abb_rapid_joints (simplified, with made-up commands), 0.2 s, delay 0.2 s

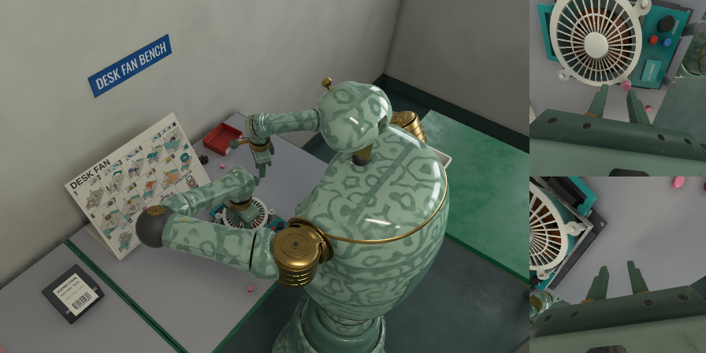R joints 61 27 -63 100 106 -130 54, 463 -123 108, 0 -2 -100, 83 -56 1, 34. L joints 99 29 -113 123 103 -85 26, 353 99 117, 0 0 -100, -100 8 0, 34. Torso joints 329. Base. Camera -184 641 1231, 41 -51 -76, -77 -63 0
T_ROB_R: MoveAbsJ [61.0,26.6,-62.9,100.3,106.0,-130.4,53.7], v10, fine, tool0;
T_ROB_R: g_MoveTo 33.6;
T_ROB_L: MoveAbsJ [98.6,29.3,-112.6,123.4,102.8,-84.7,25.6], v10, fine, tool0;
T_ROB_L: g_MoveTo 33.8;
Set_torso [329.0];
Set_base [0.0,0.0,0.0];

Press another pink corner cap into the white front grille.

T_ROB_R: MoveAbsJ [61.0,26.6,-62.9,100.2,106.0,-130.4,53.7], v300, fine, tool0;
T_ROB_L: MoveAbsJ [98.5,29.4,-112.6,123.4,102.8,-84.6,25.5], v200, fine, tool0;
Set_base [-1.0,-1.3,8.7];
